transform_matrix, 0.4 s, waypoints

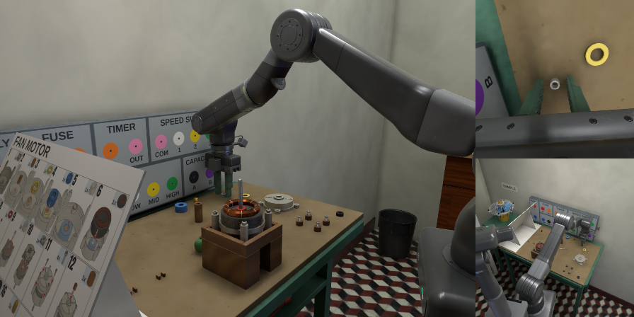R 702 -259 32, 0 0 -100, -96 28 0, 32. Base. Camera 243 608 381, 41 -88 -24, -91 -42 -1
matrix: -0.276 -0.961 -0.004 0.702 -0.961 0.276 -0.001 -0.259 0.002 0.004 -1.000 0.032; gripper: 0.032
base: 0.000 0.000 0.000

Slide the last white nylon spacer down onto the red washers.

matrix: -0.276 -0.961 -0.001 0.702 -0.961 0.276 0.002 -0.259 -0.002 0.001 -1.000 0.032; gripper: 0.001
